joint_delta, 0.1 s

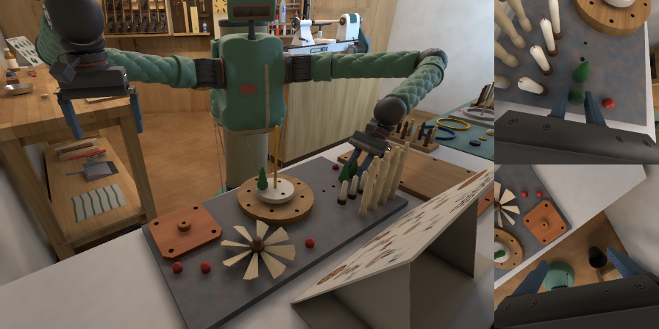R joints 116 58 -100 85 -77 104 -152, 816 -490 1071, 0 0 -100, 0 -100 0, 110. L joints 101 54 -104 112 104 -49 -17, 764 150 839, 19 -54 -82, -94 -35 1, 29. Torso joints 471. Camera 1395 -320 1287, -85 18 -50, 22 98 -2

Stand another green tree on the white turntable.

L502500502500502497501471
